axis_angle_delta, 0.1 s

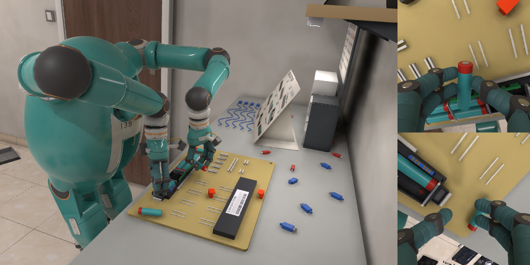R 336 -183 68, 10 -11 -99, 68 -72 15, 28, tips 0 -23 146, 12 21 146, -12 21 147. L 395 6 65, 4 16 -99, -43 -89 -17, 13, tips 0 17 145, 12 -14 146, -12 -13 146. Base. Camera 680 -846 550, -31 87 -38, 93 35 6

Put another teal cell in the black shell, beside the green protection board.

right position: 0.1 -3.1 -0.8; rotation: 0.18 0.12 -0.98 20.2; gripper: 2.8; thumb: 0.0 0.0 0.0; index: 0.0 0.1 0.1; middle: 0.0 0.0 0.0
left position: -2.2 -1.7 0.0; rotation: 0.16 -0.06 -0.99 22.9; gripper: 0.0; thumb: 0.0 -1.5 -0.6; index: 0.0 0.9 -0.4; middle: 0.0 1.3 -0.5
base: 0.0 0.0 0.0
